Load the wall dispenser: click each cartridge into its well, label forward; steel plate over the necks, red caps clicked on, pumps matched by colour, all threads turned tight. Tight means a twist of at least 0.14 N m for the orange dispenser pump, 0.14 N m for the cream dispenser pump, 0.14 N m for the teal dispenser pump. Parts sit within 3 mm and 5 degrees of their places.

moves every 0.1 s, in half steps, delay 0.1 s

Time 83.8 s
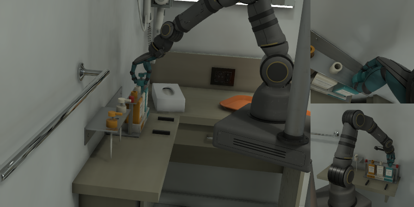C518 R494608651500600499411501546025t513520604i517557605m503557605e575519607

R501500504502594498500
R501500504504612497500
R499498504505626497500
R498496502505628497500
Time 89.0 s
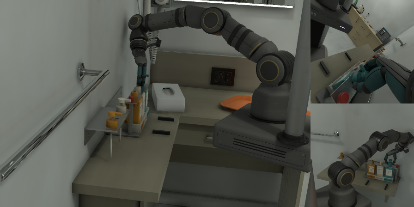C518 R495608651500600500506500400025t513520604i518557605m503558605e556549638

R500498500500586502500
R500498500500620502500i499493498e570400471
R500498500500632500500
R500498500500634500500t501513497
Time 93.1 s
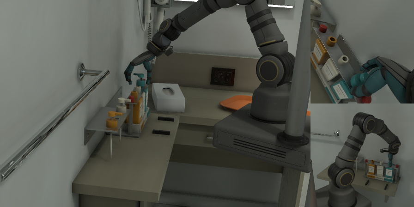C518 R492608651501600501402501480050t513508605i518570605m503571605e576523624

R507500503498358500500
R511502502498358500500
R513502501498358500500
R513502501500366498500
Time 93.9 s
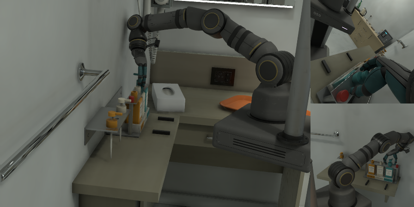C518 R494608652500600500512500401050t513508605i518570605m503571605e556552640

R500500500500500500500
R500498500
Rt500503500i500497500m500497500
Rt500505500i500495500m500495500
Rm500495500
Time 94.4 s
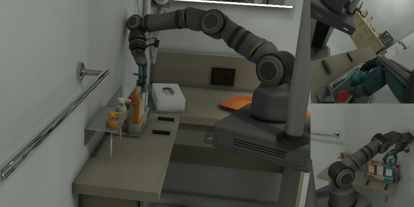C518 R495608652500600500513500401049t513508605i518570605m503571605e556552640

Rt500505500i500495500m500495500
Rt500504500i500495500m500495500
Rt500504500i500495500m500495500
Rt500504500i500495500m500495500
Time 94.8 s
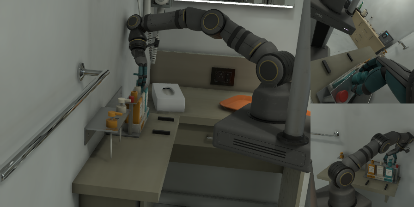C518 R495608652500600500513500401037t513514605i518564605m503564605e556552639

Rt500504500i500495500m500495500
Rt500504500i500495500m500495500
Rt500505500i500494500m500495500
Rt500504499i500497499m500499499
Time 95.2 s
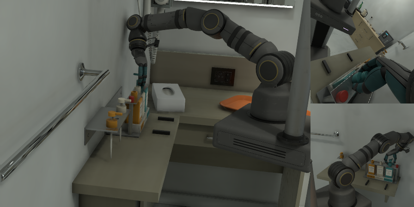C518 R495608651500600500513500401028t513518605i518558606m503558606e556552639

Rt501514496i499491497m500496498
Rt502523493i499486495m500493497
Rt502525491i499484494m500492497
R500500500500506500500i499483494m501491497
R500500500500542500500t501524492
R500500498500584500500e554420493
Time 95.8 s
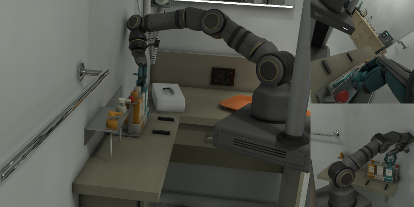C518 R495608652500600500511500401024t513521604i517557605m503557605e556552640

R500498498500616500500
R500500498500628500500
R498500500500628500500
R498500500500628500500
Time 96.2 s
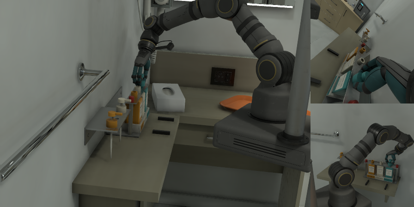C518 R494608651500600500445500416024t513520604i517556605m504557605e567536637

R498500500500628500500
R498500502500628500500
R498502502502622500500
R500502502502616500500
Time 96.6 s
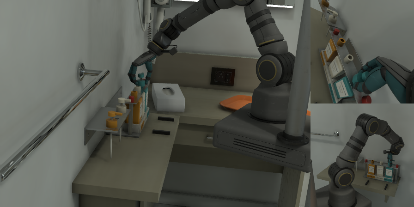C518 R494609651501600500402500480024t512520604i517556605m504557605e576524626

R501502504502604500500
R501502504500592500500
R499502504500584500500
R499502504500584500500e459510412
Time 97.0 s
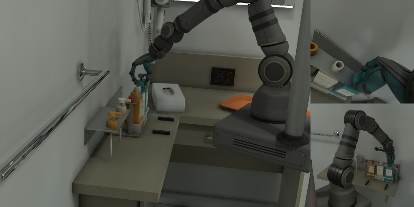C518 R494609651500600499409501542024t512521604i517556605m504558605e576519612

R501502504502590500500
R501502504504594499500
R499500504504590497500e444544409
R499500504504580497500t504524492i500484495
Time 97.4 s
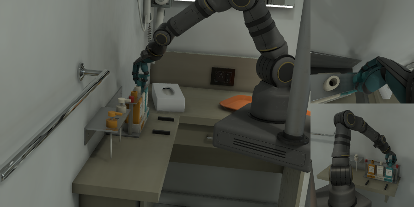C518 R493609651499600498444501583024t511521604i517556605m504558605e569522596

R501500506504572497500
R501500506502570498500t508525492m500490497
R501500504502568500500
R501500504502566500500
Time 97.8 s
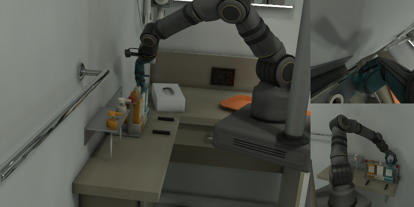C518 R493609651500600500486500599023t507520604i519554605m504558605e560530585

R502500502500548500500t512525491i498487496m499489496
hold
Rt514525492
hold
